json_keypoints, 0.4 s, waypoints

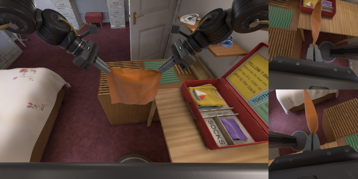R 467 -115 385, 0 61 -79, 100 0 0, 3. L 464 115 386, 1 -62 -79, -100 -1 0, 3. Base. Head 0 52. Camera 122 0 686, 62 0 -79, 0 -100 0
{"right": {"points": [467.0, -188.4, 480.4, 455.1, -115.0, 385.5, 477.9, -115.0, 385.4]}, "left": {"points": [463.1, 188.9, 480.1, 452.4, 114.7, 385.7, 475.4, 114.8, 385.7]}, "base": [0.0, 0.0, 0.000], "head": [0.002, 0.906]}

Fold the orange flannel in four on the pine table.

{"right": {"points": [470.1, -187.7, 479.0, 457.1, -114.3, 384.3, 481.3, -114.2, 384.1]}, "left": {"points": [466.2, 189.0, 478.9, 455.7, 114.8, 384.5, 477.7, 114.9, 384.5]}, "base": [0.2, 0.0, -0.058]}
